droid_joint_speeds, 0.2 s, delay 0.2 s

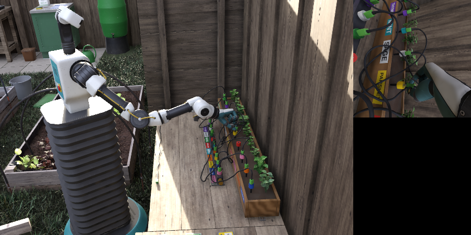R joints 33 36 66 33 -42 -53, 621 -575 147, 39 -55 -74, 89 43 15, 0, tips 14 37 123, 16 59 125, 7 45 63, -10 43 56, -22 42 51. Torso joints 420. Base. Camera -405 -1825 1066, 43 78 -47, 86 -51 -6

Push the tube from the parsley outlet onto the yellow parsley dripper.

[-0.16, -0.05, 0.00, -0.29, 0.38, 0.17, 1.00, 0.005, -0.001, 0.003, 0.000, 0.000, 0.000, 0.000, 0.000, 0.000, 0.000, 0.000, 0.000, 0.000, 0.000, 0.000, 0.000, 0.000, 0.000, 0.00]
